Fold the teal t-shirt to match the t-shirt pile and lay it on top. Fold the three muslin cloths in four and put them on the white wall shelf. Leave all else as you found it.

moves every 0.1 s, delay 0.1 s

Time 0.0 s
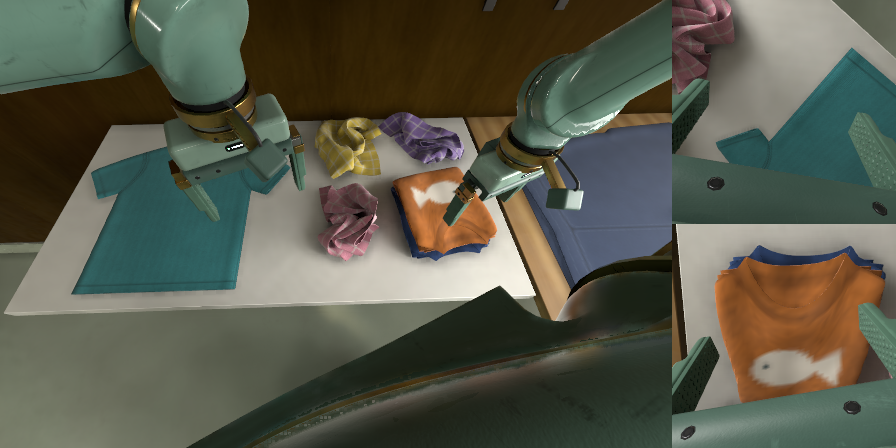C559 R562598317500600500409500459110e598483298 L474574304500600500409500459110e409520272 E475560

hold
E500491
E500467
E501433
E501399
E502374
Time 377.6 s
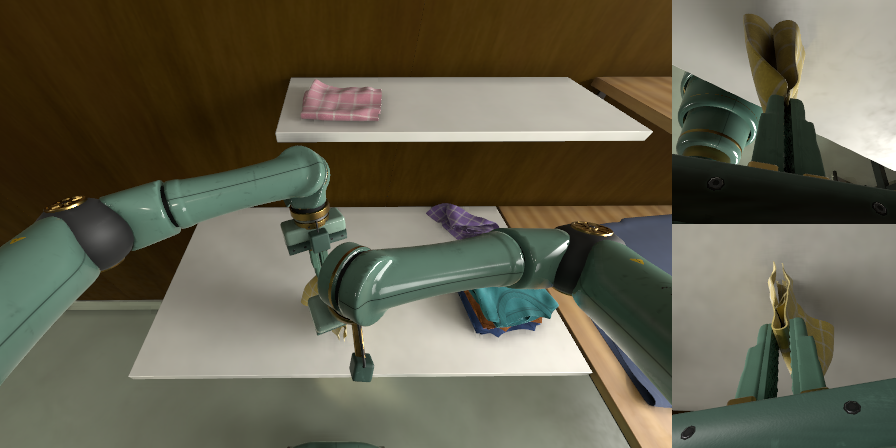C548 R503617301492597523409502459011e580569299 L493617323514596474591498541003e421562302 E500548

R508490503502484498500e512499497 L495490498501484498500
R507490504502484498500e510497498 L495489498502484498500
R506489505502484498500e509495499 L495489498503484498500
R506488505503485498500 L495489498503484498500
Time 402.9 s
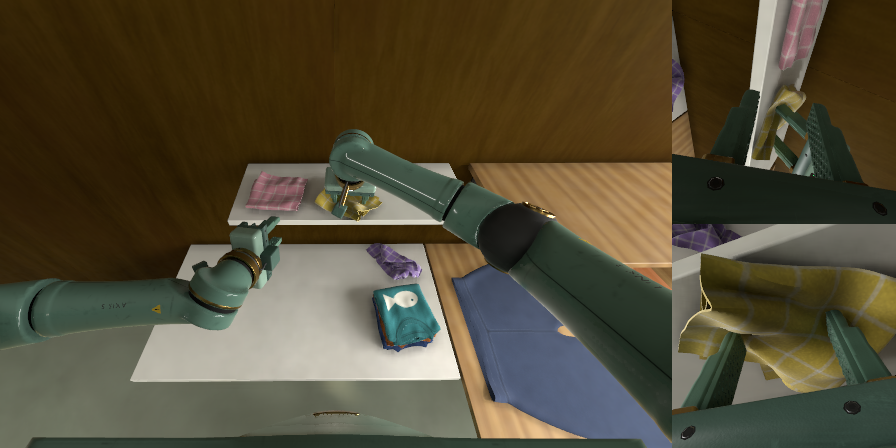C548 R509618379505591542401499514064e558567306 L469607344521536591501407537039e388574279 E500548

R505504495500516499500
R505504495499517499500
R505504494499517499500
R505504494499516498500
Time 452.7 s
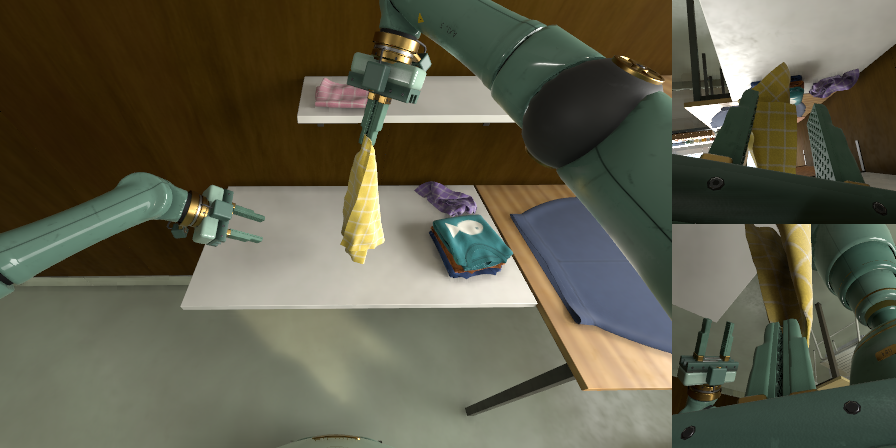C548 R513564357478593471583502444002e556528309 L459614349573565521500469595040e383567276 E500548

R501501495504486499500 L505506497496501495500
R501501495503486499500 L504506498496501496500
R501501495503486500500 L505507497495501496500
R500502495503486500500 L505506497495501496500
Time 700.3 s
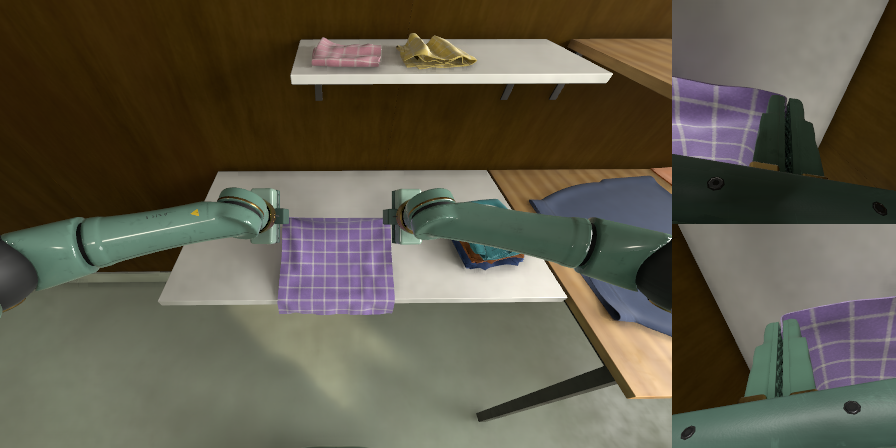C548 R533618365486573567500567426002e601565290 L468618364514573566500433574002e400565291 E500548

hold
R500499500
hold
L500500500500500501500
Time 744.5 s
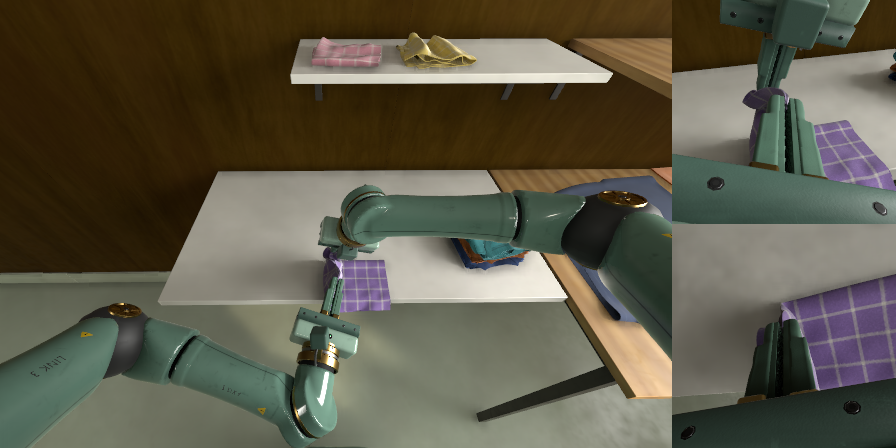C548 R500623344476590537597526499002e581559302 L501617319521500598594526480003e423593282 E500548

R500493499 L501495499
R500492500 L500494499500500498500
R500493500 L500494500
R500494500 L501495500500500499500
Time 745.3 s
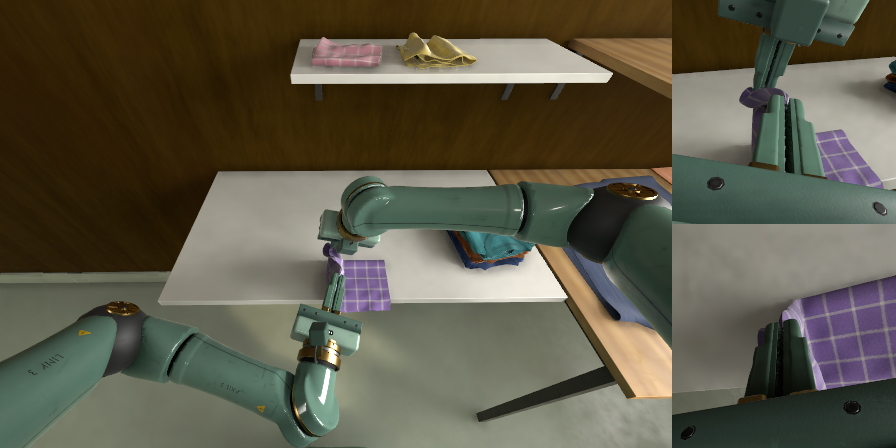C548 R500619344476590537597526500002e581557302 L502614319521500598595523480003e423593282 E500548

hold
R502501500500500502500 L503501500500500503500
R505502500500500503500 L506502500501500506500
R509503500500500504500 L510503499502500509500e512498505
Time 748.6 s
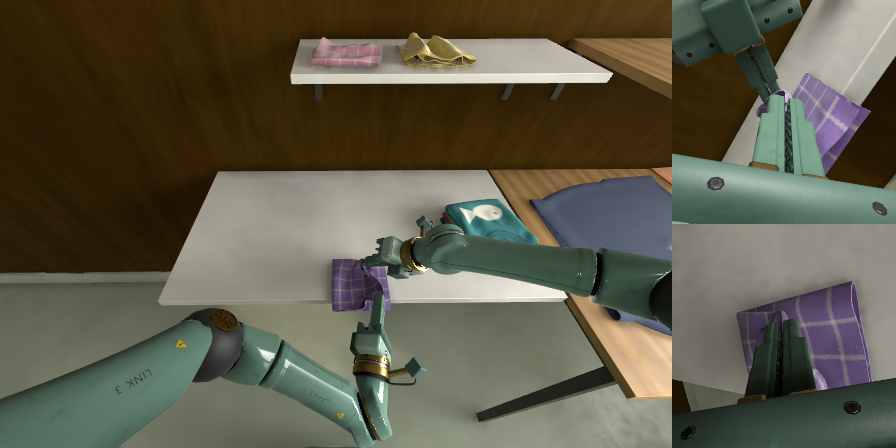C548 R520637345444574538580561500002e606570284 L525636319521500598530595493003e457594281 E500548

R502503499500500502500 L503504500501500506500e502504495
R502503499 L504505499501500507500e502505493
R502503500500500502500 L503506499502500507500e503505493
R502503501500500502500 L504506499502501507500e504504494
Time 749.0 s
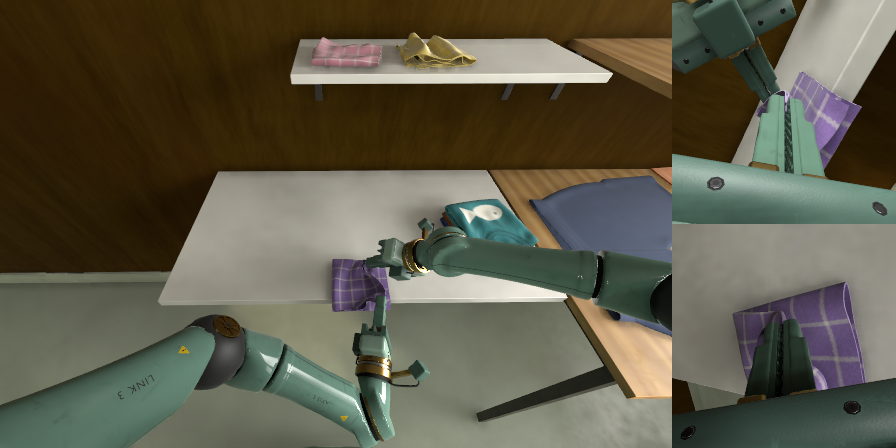C548 R521639345442572538578563500002e606571284 L526638319520500598522598495003e458596279 E500548

R502504500500500502500 L504506499501501507500e504503495
R502503500 L503505499501500506500e504503495
R501502499500500501500 L502504499501500505500e502503495
R501501500 L501502499501500504500
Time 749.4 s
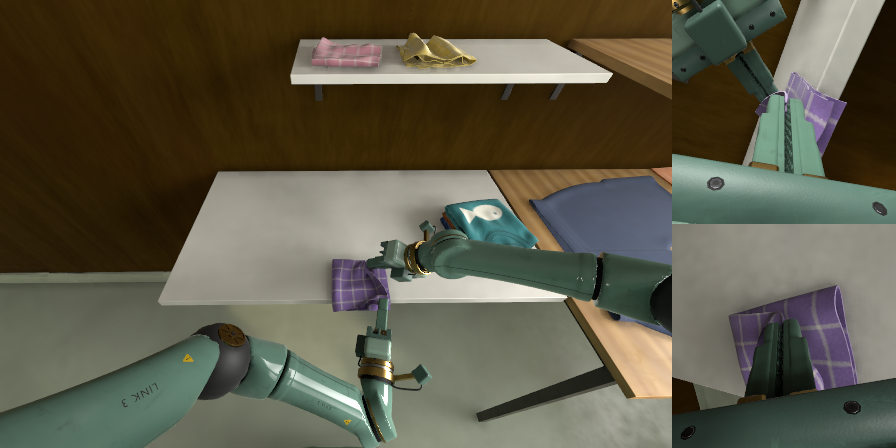C548 R521640345441571538577564500002e606571284 L528641319521500598513599497003e459597276 E500548

hold
hold
L500500500
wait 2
R500499499500500501511
hold
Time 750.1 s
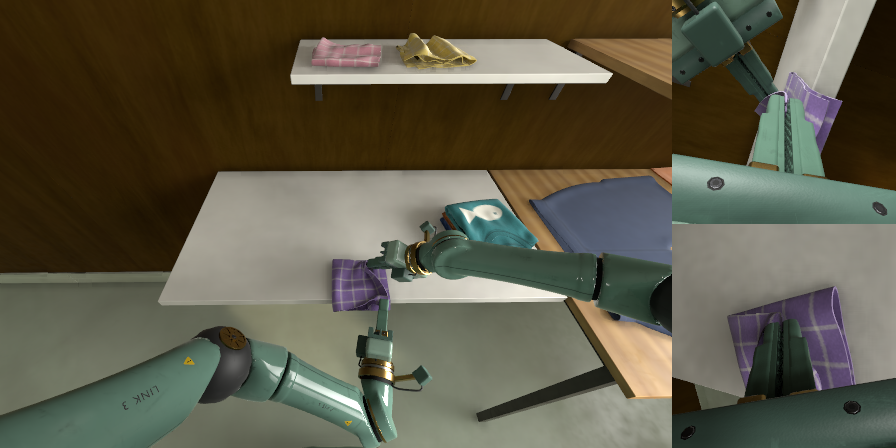C548 R522640345440571537577564500002e607571283 L528641319521500598511599498003e460598276 E500548

hold
R500499500
R501499500
R505498500
R508497499500500500503
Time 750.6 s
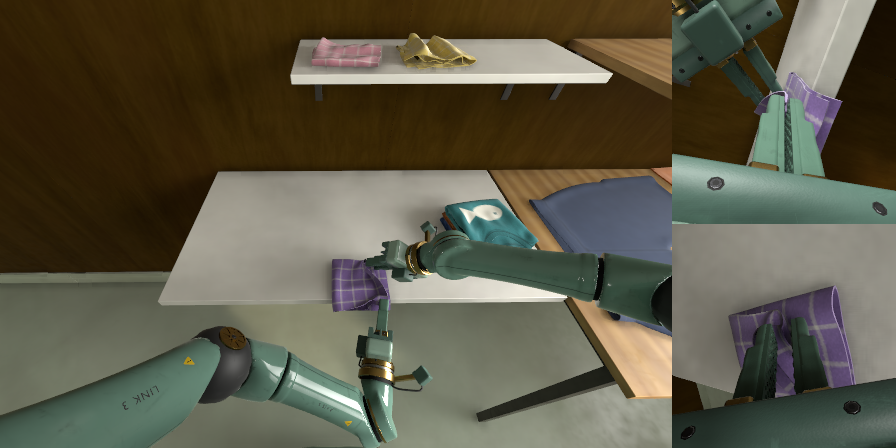C548 R522640345440571537576565500013e607570283 L528641319521500598511599498003e460598276 E500548

R511497499
R512497500
R512496500
R511495499
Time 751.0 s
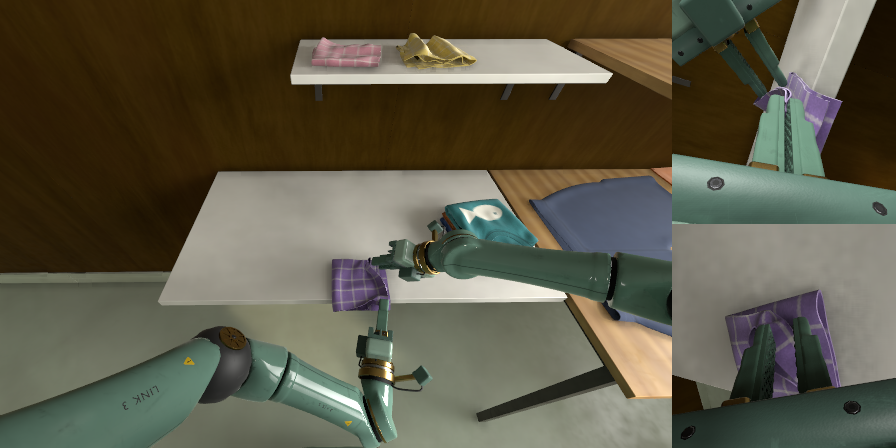C548 R527639345440571537576565500016e610568282 L528641319521500598511599498003e460598276 E500548

R512493498
R511492498500500500504
R511491498
R509489498
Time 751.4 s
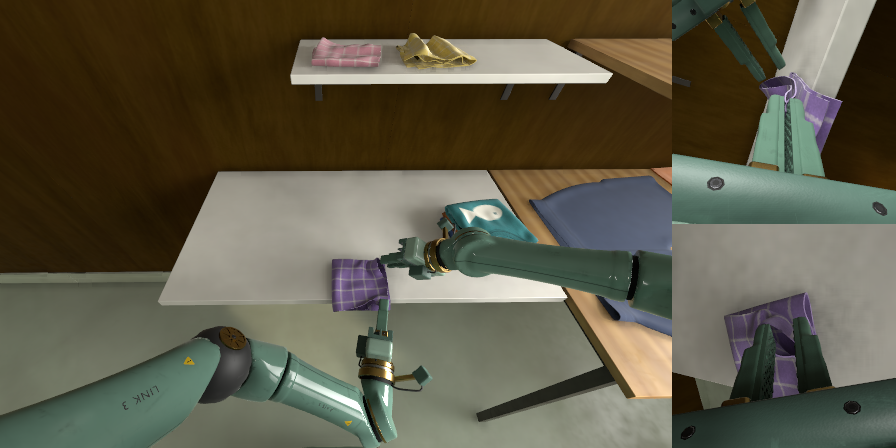C548 R531636344440571538576565500020e614565280 L528641319521500598511599498003e460598276 E500548

R509486497
R508484497
R505489498
R501496499500500500503
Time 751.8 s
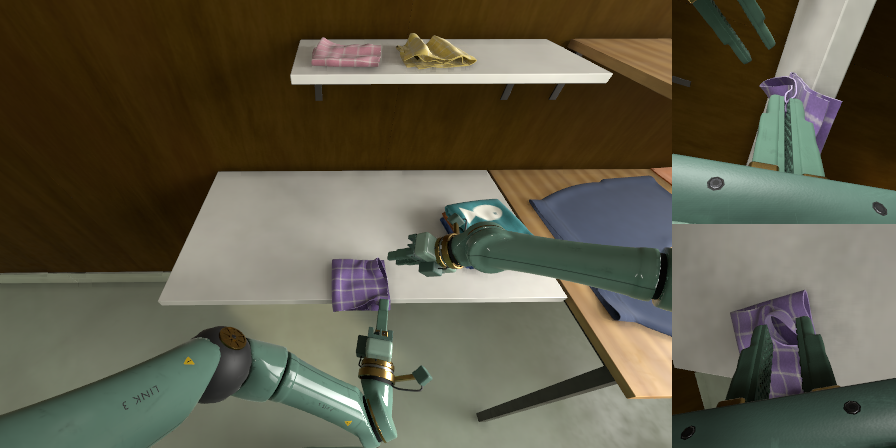C548 R535631343440571538576565500020e617562278 L528641319521500598511599498003e460598276 E500548

hold
hold
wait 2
L500500498
L501501496e498504496
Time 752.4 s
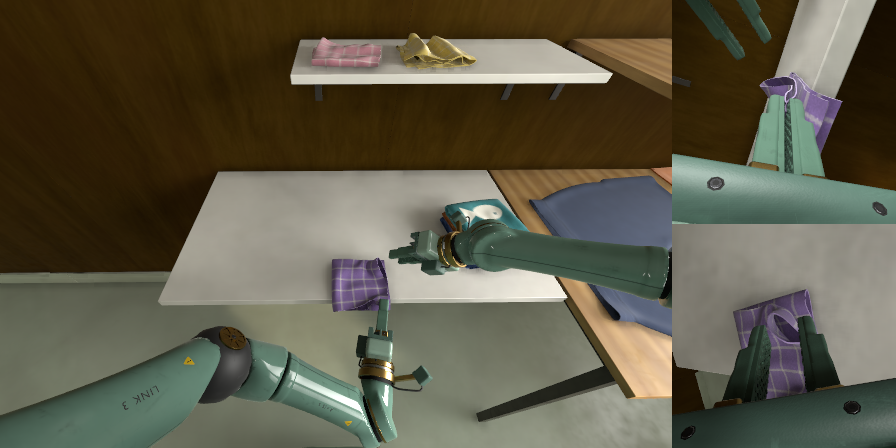C548 R535630343440571538576565500023e617562278 L528641319521500598511599498003e460598276 E500548

L501501495e498506494
L501501496500500500510e498505494
L501500497
L500499498
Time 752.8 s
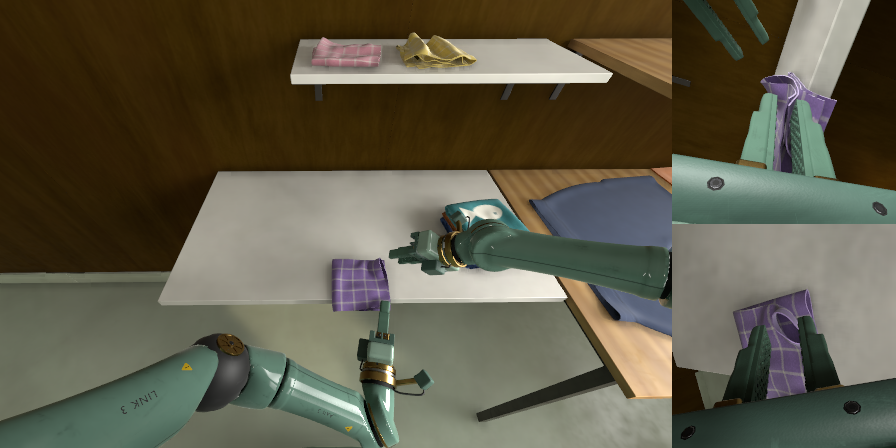C548 R535630343440571538576565500023e617562278 L529641317521500598511599497013e459599274 E500548

hold
hold
L499499496
L499499492
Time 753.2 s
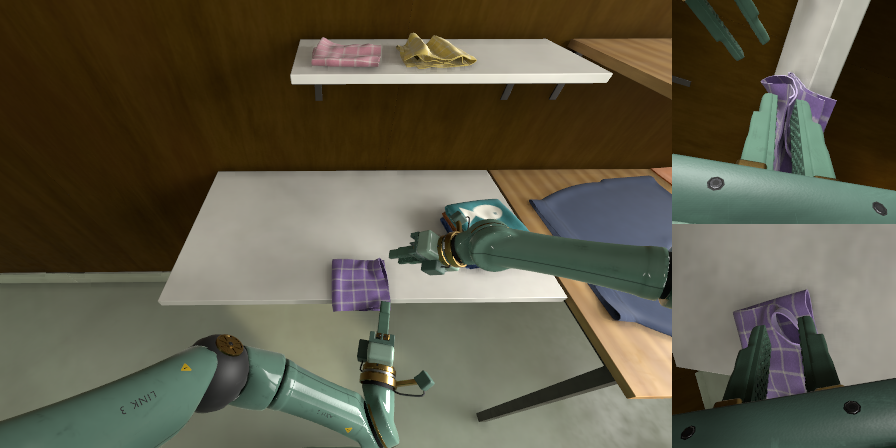C548 R535630343440571538576565500023e617562278 L528641317521500598511599497013e458600274 E500548

L499499490
L499499490500500500503
L498499490
L498500491
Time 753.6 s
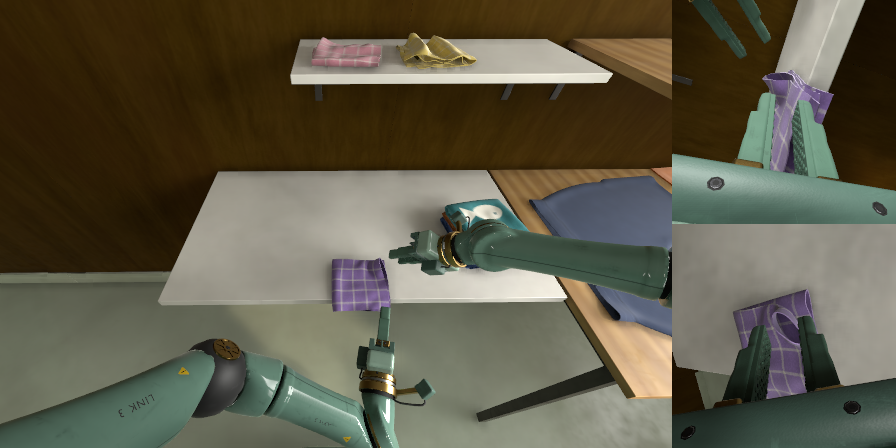C548 R535630343440571538576565500023e617562278 L528641313521500598511599497016e457601272 E500548

L499499494
hold
hold
hold
hold
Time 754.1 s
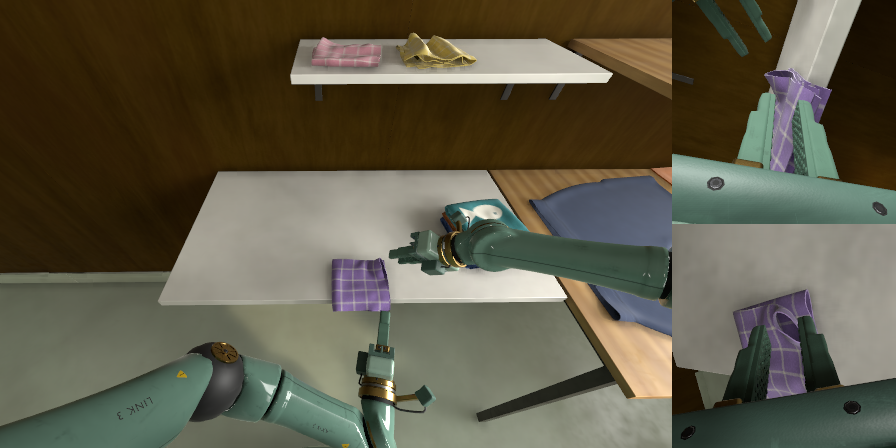C548 R535630343440571538576565500023e617562278 L528641311521500598511599497016e457601272 E500548

hold
R501497499501500498500 L498500499500500496500
R502495498501501497500 L497501498499501492500
R502493496502502495500e503495499 L495501498498501488500
R502492495502503493500e503495499 L494500498497501484503
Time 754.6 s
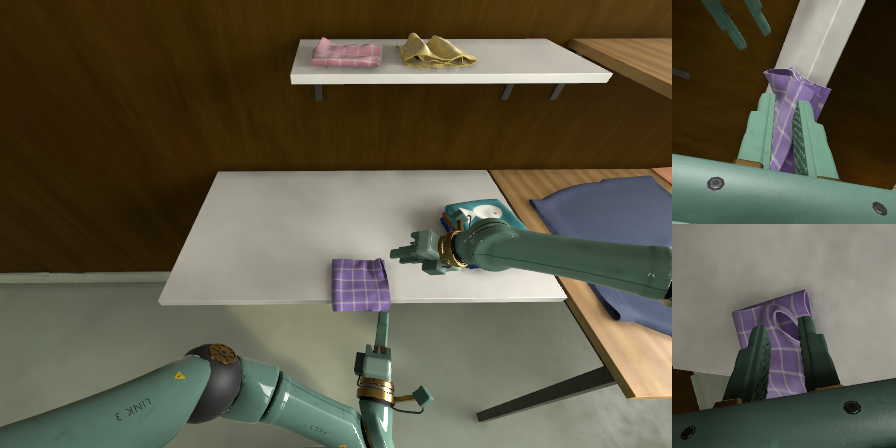C548 R536629342444573539579561499023e618561277 L526641311522500598521598496016e455602271 E500548

R503492495502504493500e503497498 L493500497497500482500
R504493494502504493503 L492500497497500482500
R504494494502504493500 L493500497497501483500
R503494494502504492500 L493499498497501483500
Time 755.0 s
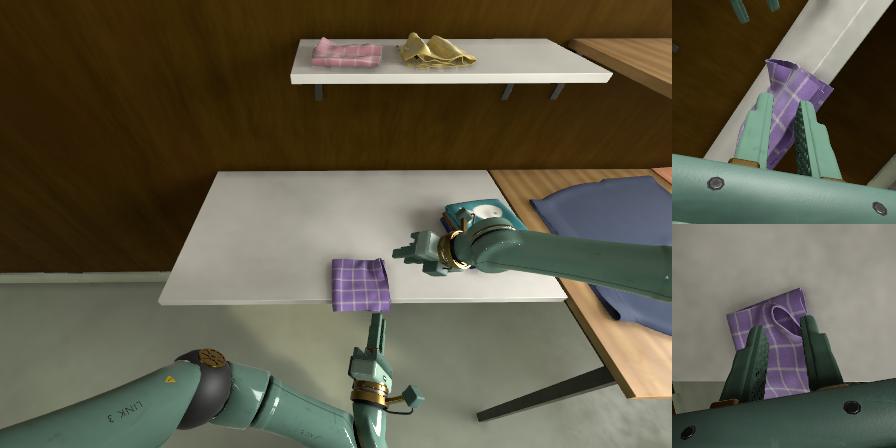C548 R538626340454577545585553497026e619560276 L523641310522499598545589491019e451604270 E500548

R502495493502504492500 L493500498497501482500
R502495493503504493500 L493500498497501482503
R503496493503503493500 L493500499497501483500
R503496493502503493503 L493500499497501483500
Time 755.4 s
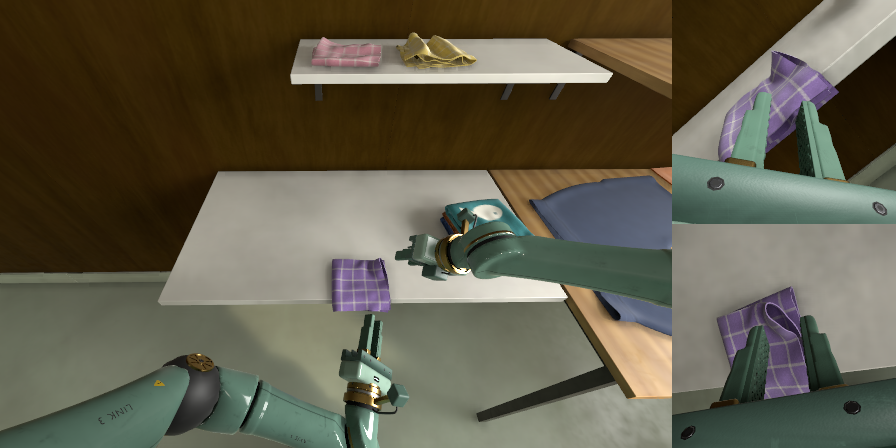C548 R539624338465579550590544494026e619560276 L521641310523498597566574487022e447605268 E500548

R502497492502504493500 L492500498497500482500
R501498492502504493500 L492500498497500482503
R501499491503504495500 L493500499497501482500
R501500491503504499503 L493500499497501483500e493500500
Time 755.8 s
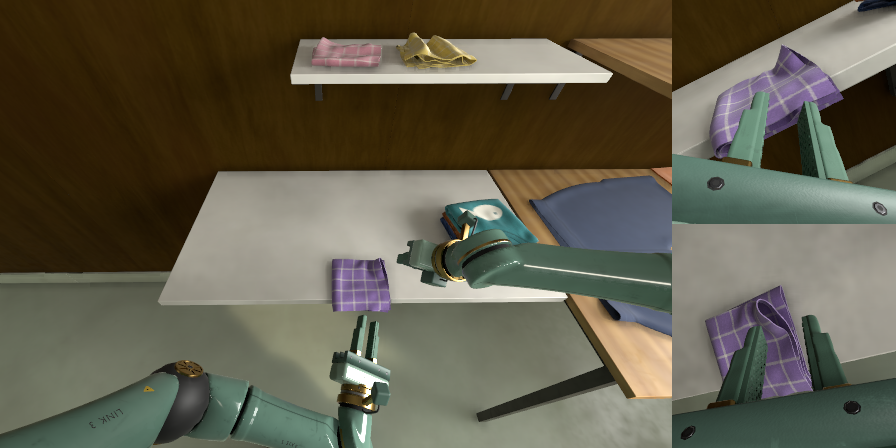C548 R540623334475580554593536490029e618562277 L518641309522496597583554483025e444607266 E500548

R501500490504504504500 L493500499496501483500
R501501489505504508500 L492501499496501482503
R501502487506505510500 L491501499496501482500
R501503486506505510500 L492501499497501483500
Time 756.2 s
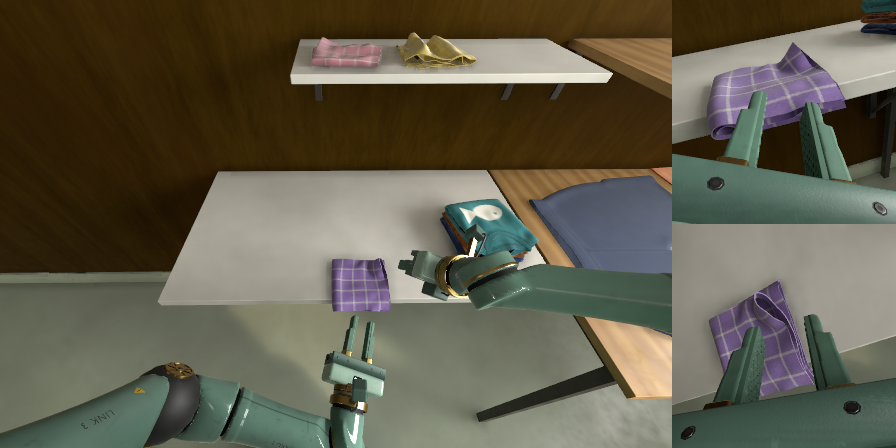C548 R540624330472574561588545487032e621565271 L514642309523496597593530479028e440607266 E500548

R501504486506504510500 L492501499497501483500
R501505486506504511503 L492501500497502483503
R500505484506504511500 L491501499496502482500
R500505484506505510500 L491502499496501482500
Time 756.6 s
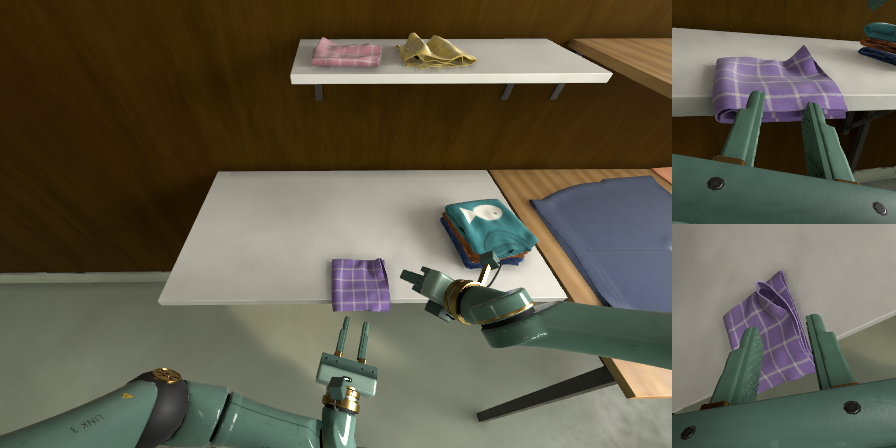C548 R541626324465563569579559486035e625569262 L511642309524495597597505476031e436608264 E500548

R501506485506505510500 L492501499496501483500
R501507486505504511503 L492501500497501483503
R500507487505504510500 L493502500497501483500
R500507487506505510500 L493502499496501483500
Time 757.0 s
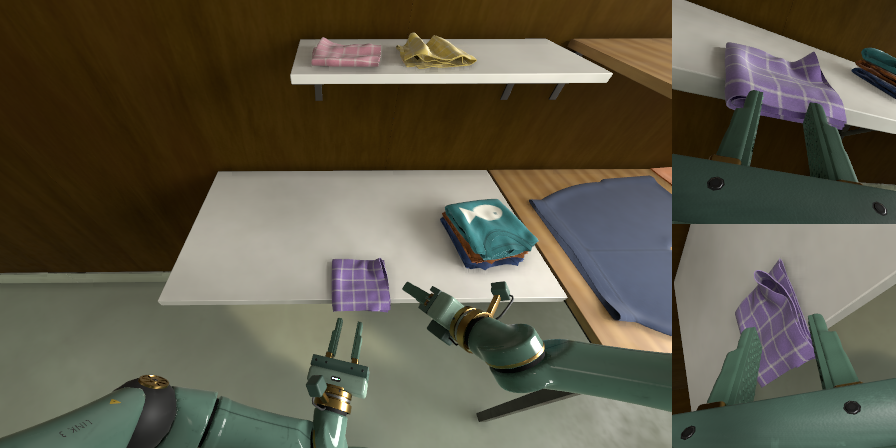C548 R541629318461553576569571486038e626574253 L508643309524494597595479475034e433609262 E500548

R500506489506505510500 L493502499496501483500
R500506490506504510500 L495501499496501482503e496500498
R500506492506504510500 L496501500497501482500
R500507494506505510503 L496501500497502483500
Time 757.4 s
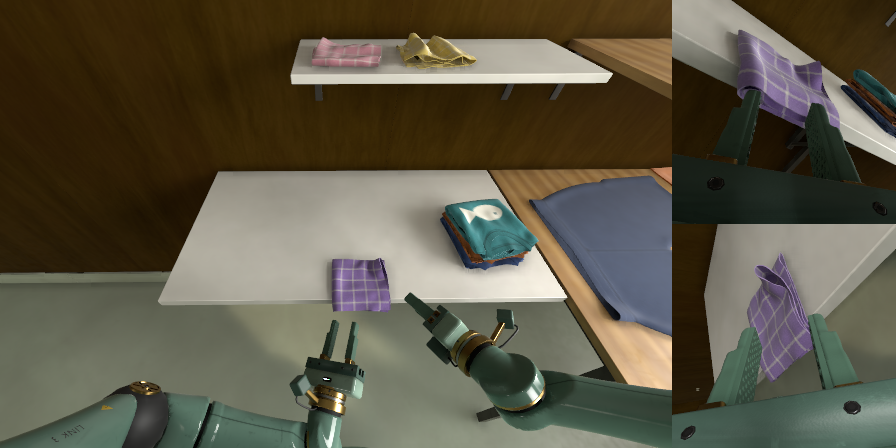C548 R541631314460540582557581488038e625579246 L506644309524493597586454476037e431609260 E500548

R498507495506505510500 L496502500496502483500
R497507495506504510503 L496502500496502483500
R496508495505504510500e491514493 L497502499496502483500
R496508496505504510500e490515494 L497502499496502483504
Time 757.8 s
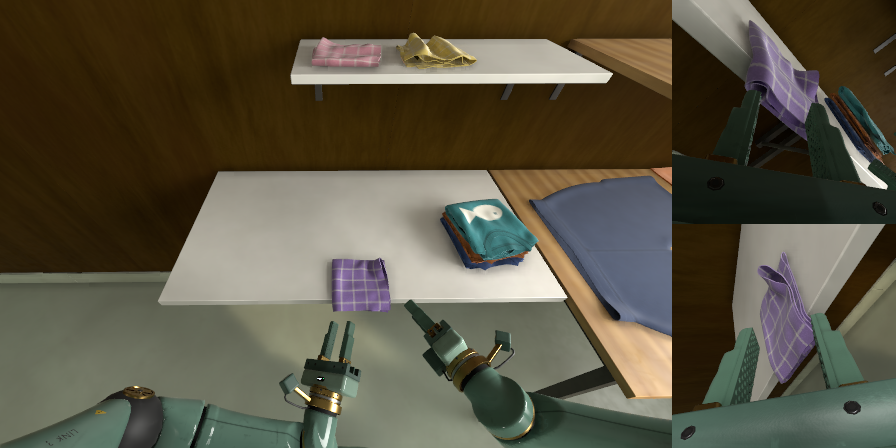C548 R540635312460528588543590491042e622585242 L504645309525493597571433477037e429610259 E500548

R495508496505504510500e488516494 L497502500496501482500
R494509496506505510500 L497502500496502482500
R493509496506505509500 L498502500496502483500
R492510496505504509503 L497502500496502483500
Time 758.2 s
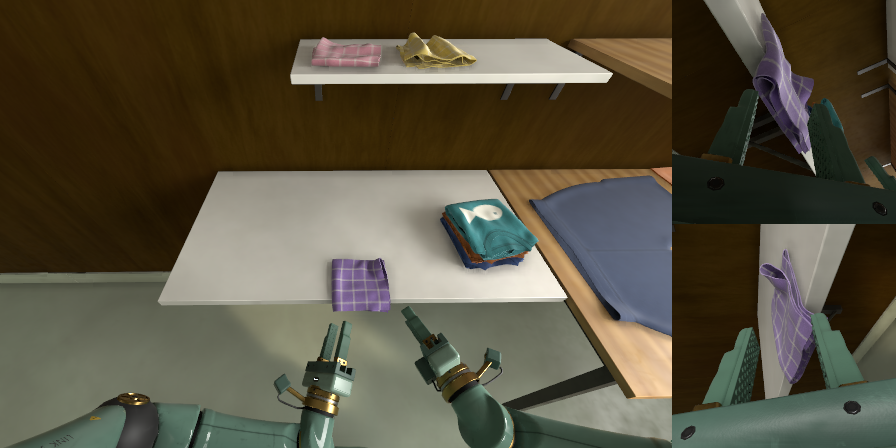C548 R538638311463515592530595497042e616592239 L503645309525492596551416480041e428610257 E500548

R492510497505504510500 L498502500496502483500
R491510497505505510500 L498502500496502483504
R490510497505505510500 L498502500496501483500
R490511498505504510500 L498502500496501483500e500501499
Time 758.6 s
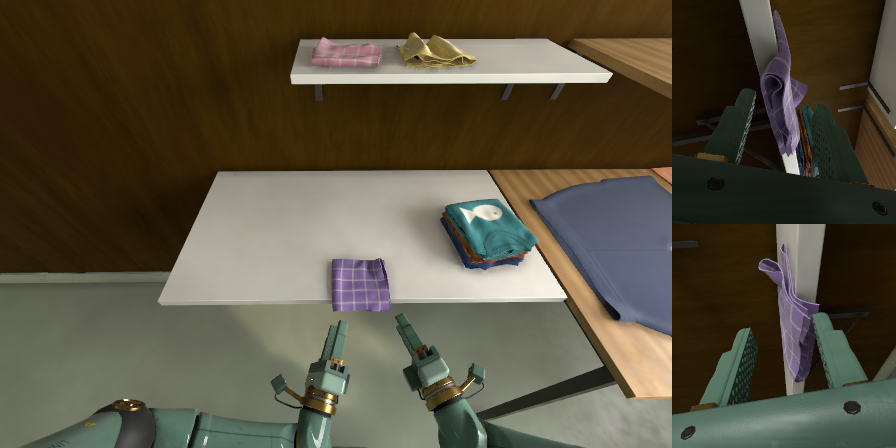C548 R534643310467503595516599503045e608600236 L502646309526491596528405484045e428611255 E500548

R490511499505504510500 L499503500496502483500
R490511499505504509500 L499503500496502483500
R491508499504504507500 L499502500496502486500
R493506499503503505500 L500501500498501490500
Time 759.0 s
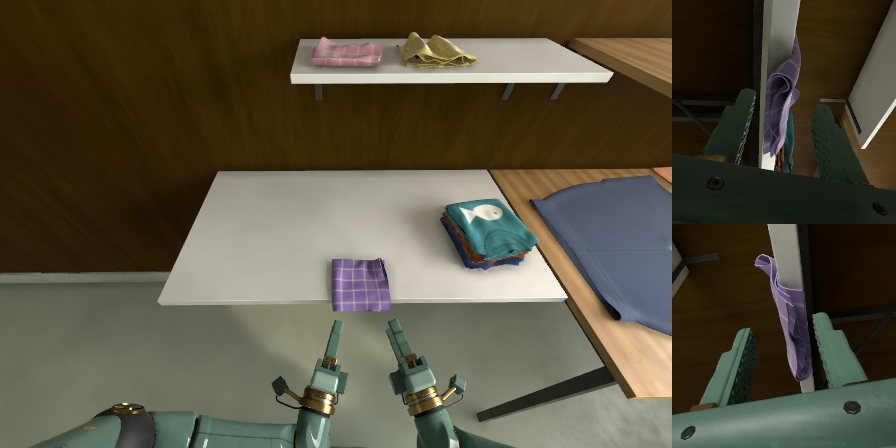C548 R530647309473492596503600509045e598606235 L502647309526491596505401489045e428611254 E500548

L500500500499500495500
R499501500
R500500500500500500500
L500500500500500500500
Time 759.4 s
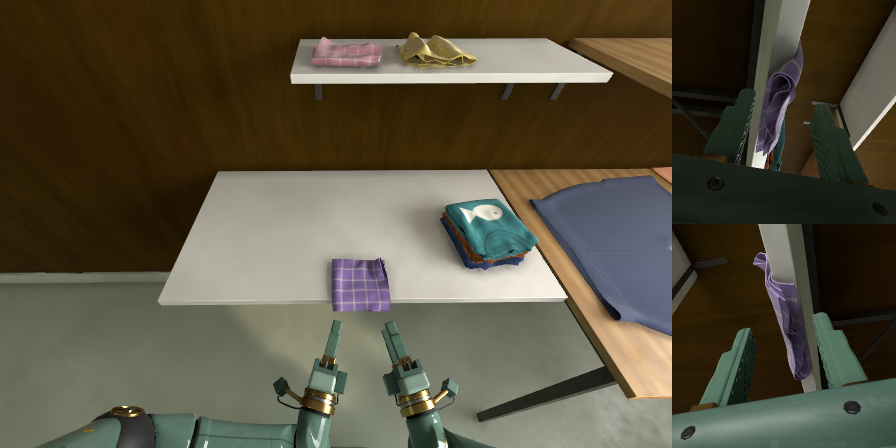C548 R529648309474490596501599511045e596608235 L502647309526490596500401490045e428611254 E500548

hold
L500500501500500500503
R500499503 L500499504
R499499508500500501503 L500498508
R499498513 L499497513500501500500
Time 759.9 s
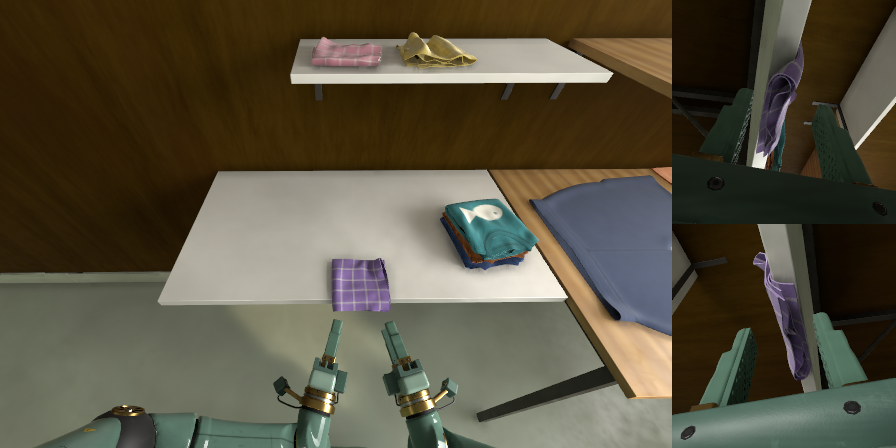C548 R529647310474490596501599511045e595608235 L502647310526490596500401490048e428611255 E500548

R499498515 L499496516
R500497515 L499496516
R500498514 L500498514500500500503
R500498512 L500498512
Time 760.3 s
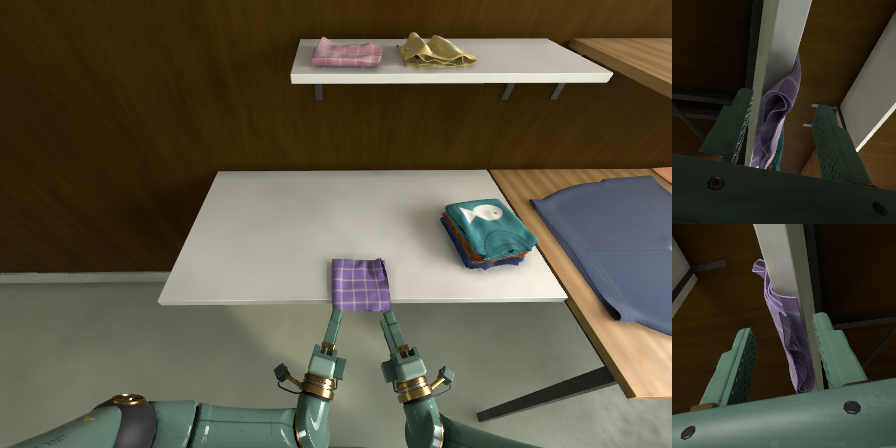C548 R529647316474490596500599511048e595608239 L501646316526490596500401490049e428610258 E500548

R500498510 L500498509
R500497506 L500497505
R500495502499500500494 L500496502500500500496
R500495499 L500496500
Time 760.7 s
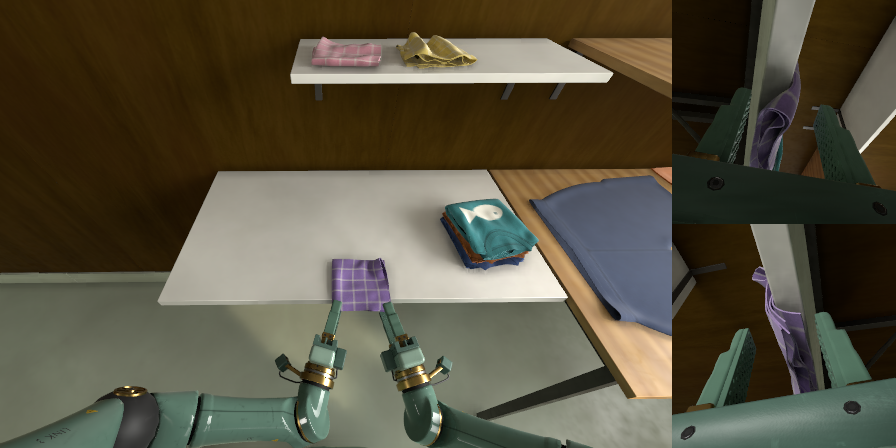C548 R529646320474490596500599511047e595607240 L502645320526490596500401490051e428609259 E500548

R500495497500500500497 L500495499500500500492
R500496495 L500495497
R500497493500500500496 L500495496500500500488
R500497493498500500500 L500495496498500500500
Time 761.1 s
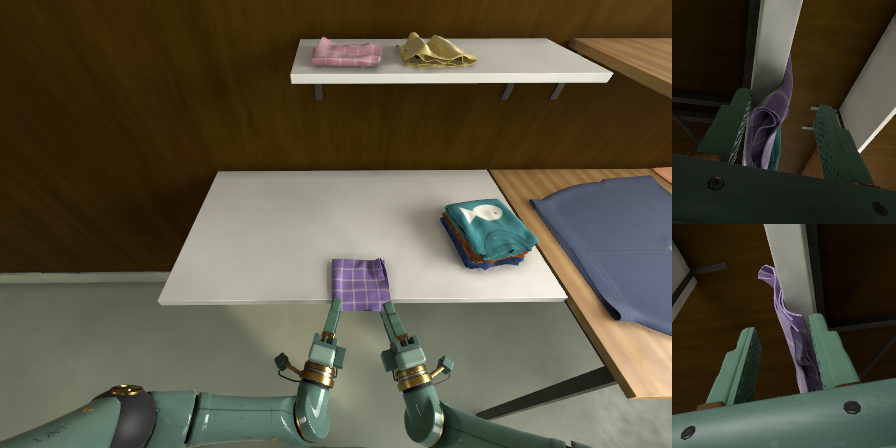C548 R529644318474490596500599510035e596607239 L502643319526490596500400490038e427609259 E500548

R500496494496500500497 L500495497496500500496
R500495496495500500500 L500496499495500500500e494496504
R500495498495500500500 L500497499495500500500e495496505
R500496500496500500500 L500498500496500500500
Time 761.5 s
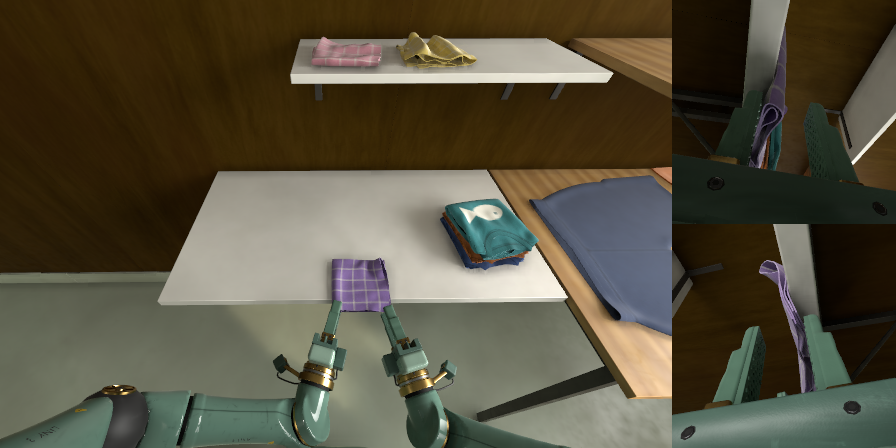C548 R529643316475496597500600504032e599606237 L502642318526496596500400496035e424608261 E500548

R499498502498500500497 L500500501498500500496
R500500506 L500500504
R500501509 L500500505
R500501509 L500501505
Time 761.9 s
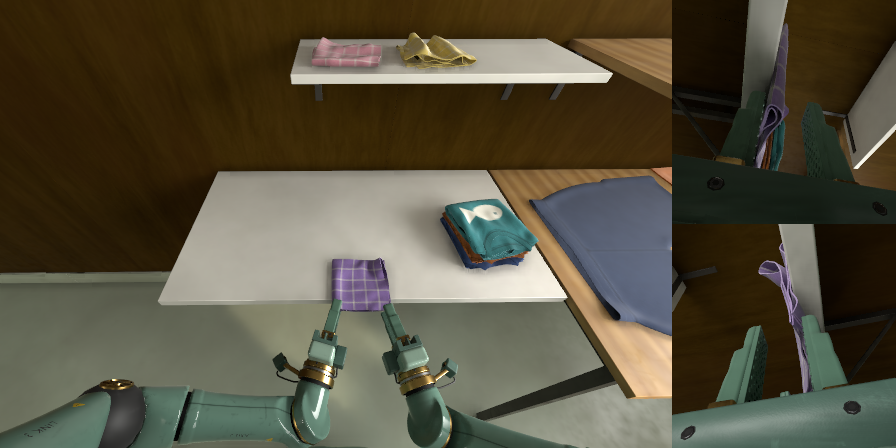C548 R529642318475498597500600502029e599605239 L502642319526498596500400498031e424607261 E500548

R500500507 L500501504
hold
hold
L500499500
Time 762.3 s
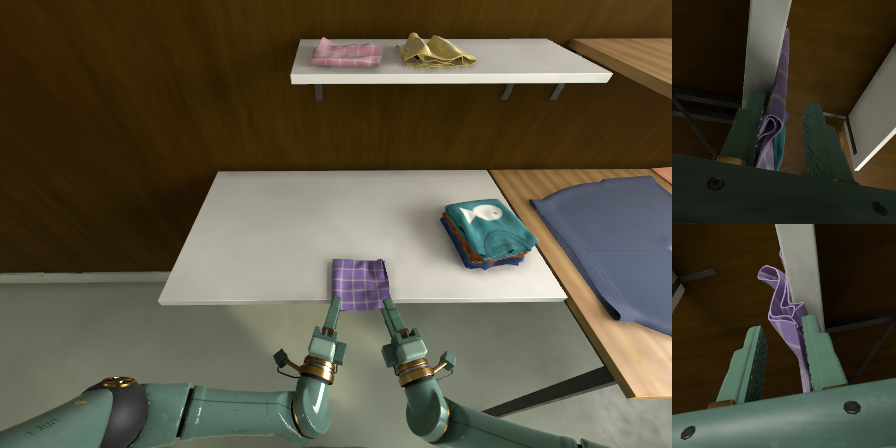C548 R529642320475498597500600502029e599606240 L502642320526498596500400498031e424607262 E500548

hold
R500500500
hold
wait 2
R499500497 L500502500500500500490
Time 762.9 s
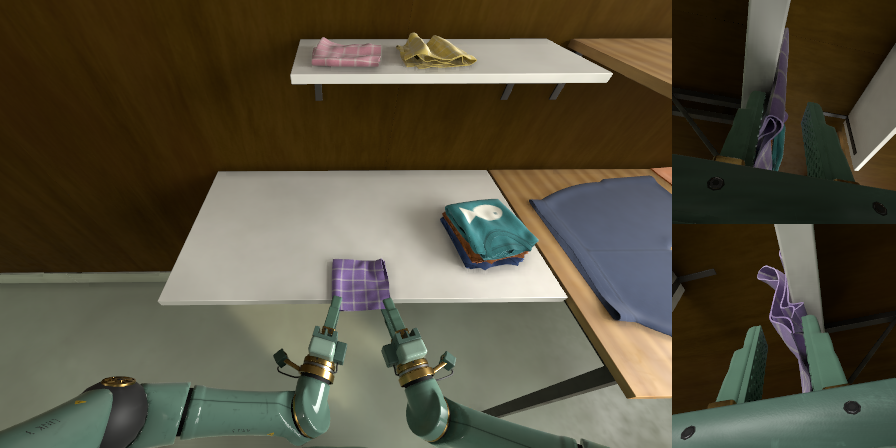C548 R529643320475498597500600502029e599606240 L502642321526498596500400498031e424607262 E500548

R499499494 L500504499500500500481
R500499492e503498500 L500505499
R500500492500499500504e503498500 L500505499500500500494
R500501493 L500504500500500500494
